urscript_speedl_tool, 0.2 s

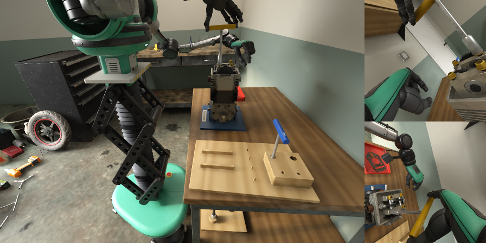R 156 39 801, 17 91 -39, 89 2 45, 96, tips 25 -12 120, 22 116 120, 4 116 124, -15 130 111, -33 115 94. L 303 199 868, 26 81 -53, -31 59 75, 7, tips 15 -32 124, 15 -62 125, 6 -44 74, -10 -40 66, -22 -39 60. Base. Camera 1242, -3 51 86, 100 6 0

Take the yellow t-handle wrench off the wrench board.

speedl(in_tool([0.000, 0.000, 0.000, 0.00, 0.00, 0.00]), a=5) # right
rq_move(0) # right
set_thumb([0.000, 0.000, 0.000]) # right
set_index([0.000, 0.000, 0.000]) # right
set_middle([0.000, 0.000, 0.000]) # right
set_ring([0.000, 0.000, 0.000]) # right
set_little([0.000, 0.000, 0.000]) # right
speedl(in_tool([0.000, 0.000, 0.000, 0.00, 0.00, 0.00]), a=5) # left
rq_move(237) # left
set_thumb([0.000, 0.000, 0.000]) # left
set_index([0.000, 0.000, 0.000]) # left
set_middle([0.000, 0.000, 0.000]) # left
set_ring([0.000, 0.000, 0.000]) # left
set_little([0.000, 0.000, 0.000]) # left
set_base([0.000, 0.000, 0.00])
